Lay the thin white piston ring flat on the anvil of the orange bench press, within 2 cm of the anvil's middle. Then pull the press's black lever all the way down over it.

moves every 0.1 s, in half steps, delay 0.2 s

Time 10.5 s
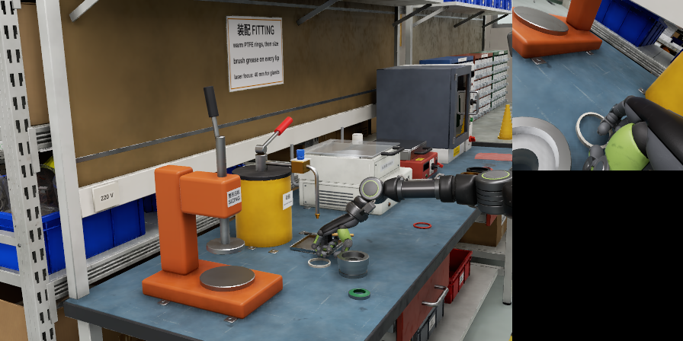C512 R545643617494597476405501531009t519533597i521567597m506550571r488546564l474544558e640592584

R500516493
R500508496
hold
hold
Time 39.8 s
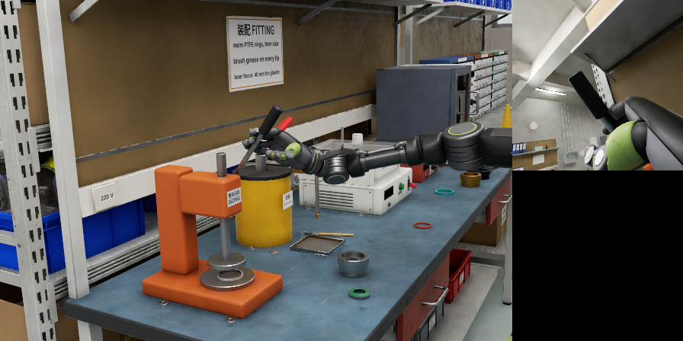C512 R504558572440508420438433541050t517532612i521604608m506591614r489598611l470597591e617561572

R481480500465508484500t500491500i505492504l500502499
R478478501465510484500i505489505m501500500
R477478503465514484500i504487505m500497500
R476480504467516485500i504485506m500496501r499498501
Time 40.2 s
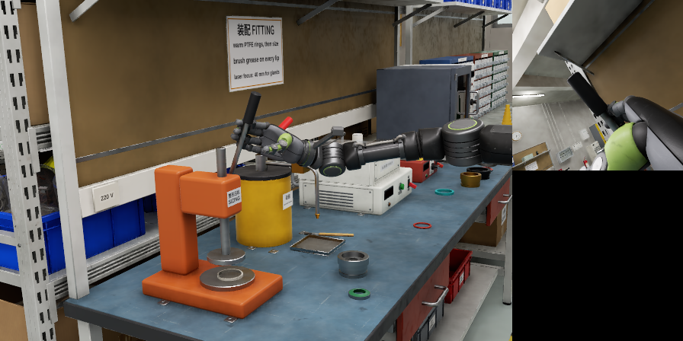C512 R498553574437496422432455557079t516509614i525609606m507600613r489605609l471596592e617559571

R475480503469518486500t500499500i502485506m499495501r499498501
R474482505471520487500i501486505m499496501r500498501
R475482506471524487500i500486505
R476484504475524487500
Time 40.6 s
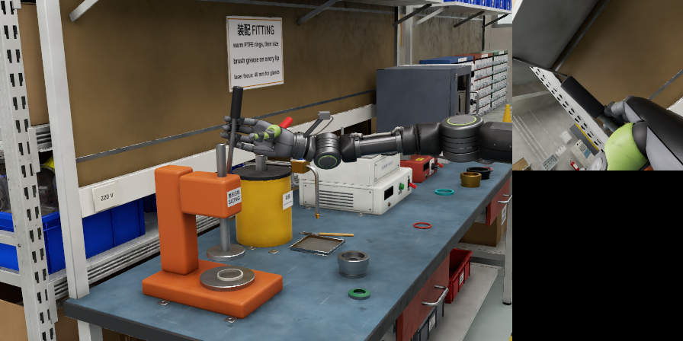C512 R491548578428487432435479573076t516507614i527604608m507596614r488604609l471597591e615556570

R481488500480520490500i500487504m500498500r500498501
R486490492487514494500
R490490489491512495500m500497500
R493490489493510496500i500489503
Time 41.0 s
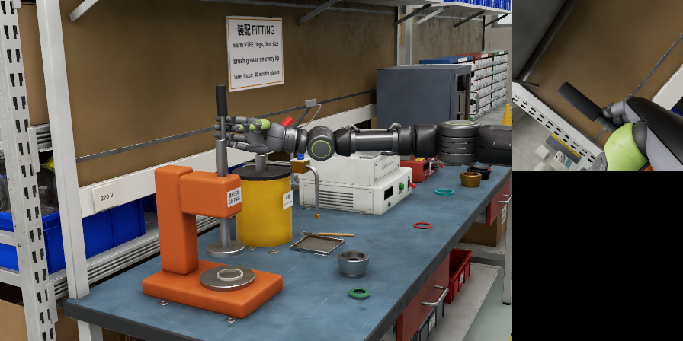C512 R484546581417483446446498584074t516507614i526600610m506595614r488603610l471597591e612558567

R494492491493510496500i499490503r501498501l500499500e472560457
R490492494490518494500l500498501e463560442
R483492501487524487500
R476494504485528486500l500498501
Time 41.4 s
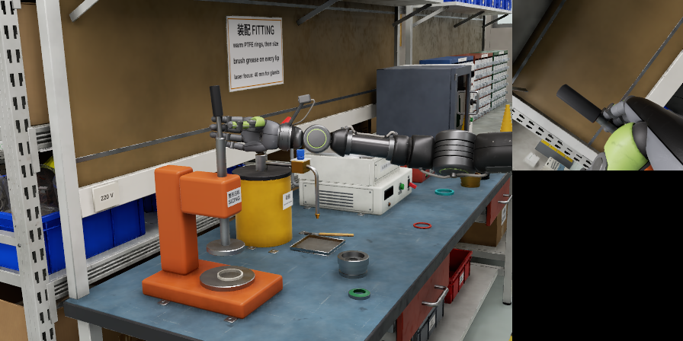C512 R482545583414483452451505587073t516507614i526600610m506594614r489603610l471597591e609563563

R481496500489524491500i500492502m501498500r500498501l500497502
R493498503494516494500m501500500
R503500511498508496500i499498500m500501500r500501500l500497502e502490504
R524502522i499501500e529526548
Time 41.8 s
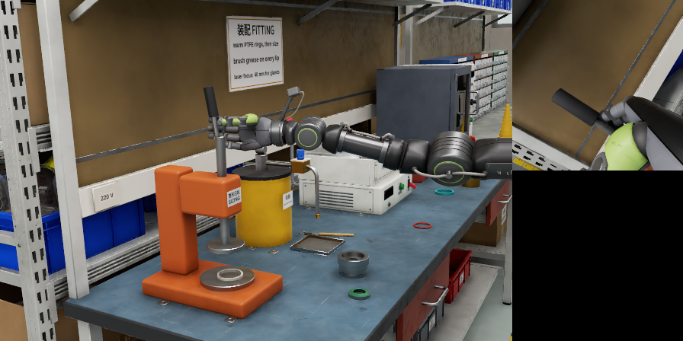C512 R478545585406487468467516593069t516507614i526593612m507592614r489601610l471594593e601564551

R550508530i499505499e552548576
R579508536i500509498e576552591
R596506535i500508498e592542591
R584504523i500506498r500501500
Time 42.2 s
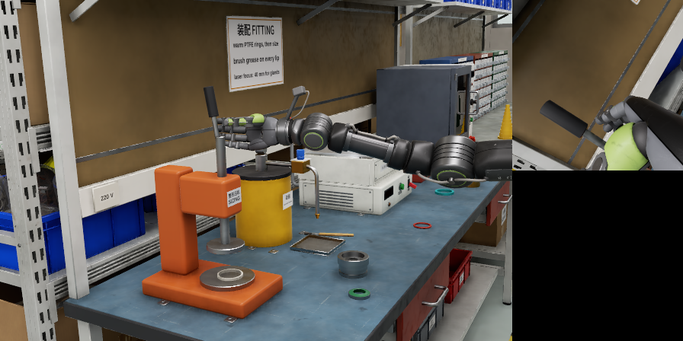C512 R484546590405488471469517594070t516507614i525593612m506593614r489601610l471592594e606567559

R562502514i500503499r500499500
R532500505i500499500r500498501
R512500500r500497501
Ri500497501r500496501
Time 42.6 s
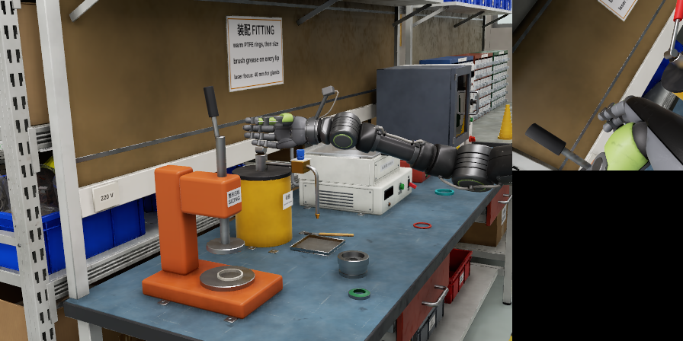C512 R500547596405488471469517594073t516507614i525600610m506593614r489600611l471592594e622574573

Ri500497501r500495500
Ri500496501r500497500
Ri500496501r500498500
hold
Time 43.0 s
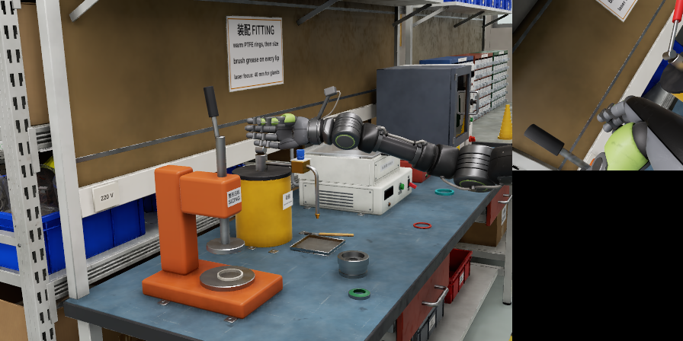C512 R500547596405488471469517593072t516507614i525597611m506593614r489595612l471592594e624575574

hold
hold
hold
hold
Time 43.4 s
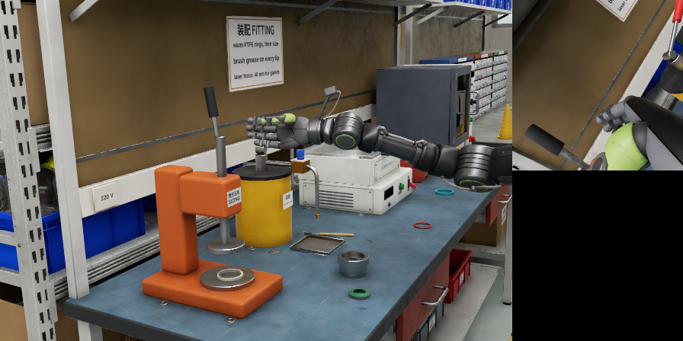C512 R500547596405488470469517593070t516507614i525593612m506593614r489594612l471592594e624575574

hold
hold
hold
hold
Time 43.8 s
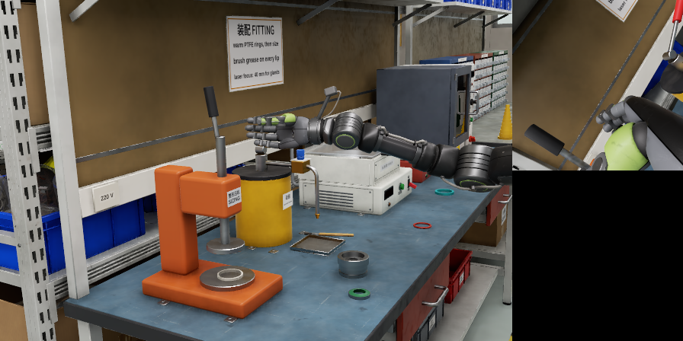C512 R500547596405488470469517593070t516507614i525593612m506593614r489593612l471592594e624575574

done
